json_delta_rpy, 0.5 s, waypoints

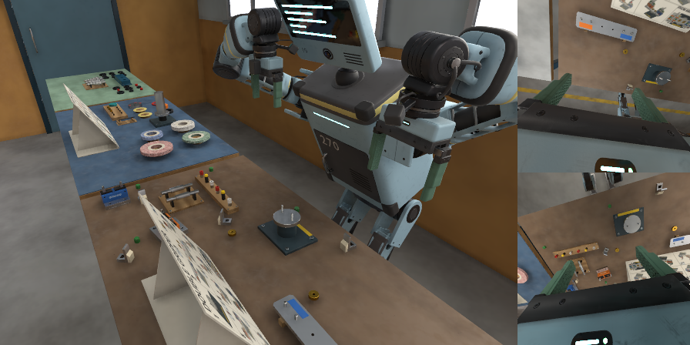R 360 -58 400, 0 0 -100, 0 100 0, 110. L 403 465 385, 9 -6 -99, 0 -100 6, 110. Base. Camera 894 831 701, -43 -77 -47, -86 50 -3

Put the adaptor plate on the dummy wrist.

{"right": {"position": {"x": -0.1, "y": 0.1, "z": -0.4}}, "left": {"position": {"x": -20.2, "y": 98.3, "z": -69.2}, "rotation": {"roll": -4.9, "pitch": -6.2, "yaw": -6.2}}, "base": {"forward": -0.1, "left": -0.1, "turn_left": 0.0}}
